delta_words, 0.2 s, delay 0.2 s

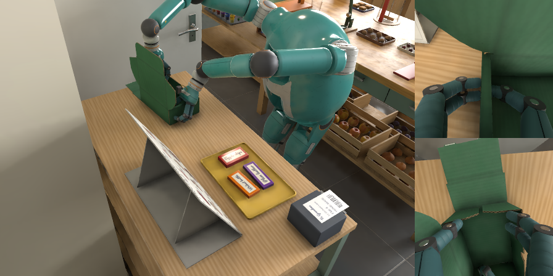R -211 801 1319, 1 100 2, 86 -2 51, 76, tips 0 -47 146, 12 47 146, -12 46 147. L -116 865 1117, -51 76 -40, -60 1 80, 5, tips 0 12 129, 12 -11 130, -12 -10 130. Base. Camera 888, 1 65 76, 100 -2 0

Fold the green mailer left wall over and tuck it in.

R right 13 up 23 near 17 ccw 5 close 30t500516486i500486488m500487488 L right 15 down 2 near 24 tipnear 1 tipleft 1 close 5t500496497i500505498m500505497 B500500500
